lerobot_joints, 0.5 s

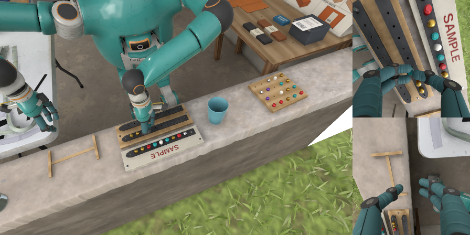R joints 90 117 -62 126 106 -77 -146, 381 -398 122, -1 1 -100, -100 0 1, 33, tips 0 -25 145, 12 24 146, -12 24 147. L joints 131 26 -96 84 -76 73 58, 478 -84 52, -1 1 -100, 91 -42 -1, 1, tips 0 11 130, 12 -7 131, -12 -8 131. Torso joints 334. Base. Camera 901 -101 679, -55 16 -82, 36 93 -5
{"right_j1.pos": 89.7, "right_j2.pos": 117.2, "right_j3.pos": -62.1, "right_j4.pos": 126.1, "right_j5.pos": 106.3, "right_j6.pos": -77.3, "right_j7.pos": -146.0, "right_grip.pos": 26, "right_thumb_x.pos": 0.0, "right_thumb_y.pos": -25.4, "right_thumb_z.pos": 145.1, "right_index_x.pos": 11.5, "right_index_y.pos": 24.2, "right_index_z.pos": 146.3, "right_middle_x.pos": -11.5, "right_middle_y.pos": 24.4, "right_middle_z.pos": 146.6, "left_j1.pos": 131.1, "left_j2.pos": 26.3, "left_j3.pos": -96.4, "left_j4.pos": 84.2, "left_j5.pos": -75.8, "left_j6.pos": 72.7, "left_j7.pos": 57.7, "left_grip.pos": 1, "left_thumb_x.pos": 0.0, "left_thumb_y.pos": 10.6, "left_thumb_z.pos": 129.8, "left_index_x.pos": 11.5, "left_index_y.pos": -7.4, "left_index_z.pos": 131.0, "left_middle_x.pos": -11.5, "left_middle_y.pos": -8.3, "left_middle_z.pos": 131.3, "t1.pos": 334.3, "forward.pos": 0.0, "left.pos": 0.0, "turn_left.pos": 0.0}

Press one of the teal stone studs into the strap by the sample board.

{"right_j1.pos": 89.7, "right_j2.pos": 117.2, "right_j3.pos": -62.1, "right_j4.pos": 126.1, "right_j5.pos": 106.3, "right_j6.pos": -77.2, "right_j7.pos": -146.0, "right_grip.pos": 26, "right_thumb_x.pos": 0.0, "right_thumb_y.pos": -26.2, "right_thumb_z.pos": 145.1, "right_index_x.pos": 11.5, "right_index_y.pos": 23.6, "right_index_z.pos": 146.4, "right_middle_x.pos": -11.5, "right_middle_y.pos": 24.5, "right_middle_z.pos": 146.5, "left_j1.pos": 130.4, "left_j2.pos": 25.8, "left_j3.pos": -96.8, "left_j4.pos": 84.1, "left_j5.pos": -76.9, "left_j6.pos": 71.5, "left_j7.pos": 58.1, "left_grip.pos": 0, "left_thumb_x.pos": 0.0, "left_thumb_y.pos": 8.2, "left_thumb_z.pos": 128.6, "left_index_x.pos": 11.5, "left_index_y.pos": -6.0, "left_index_z.pos": 130.0, "left_middle_x.pos": -11.5, "left_middle_y.pos": -5.7, "left_middle_z.pos": 130.0, "t1.pos": 334.3, "forward.pos": 0.1, "left.pos": 0.0, "turn_left.pos": 0.0}
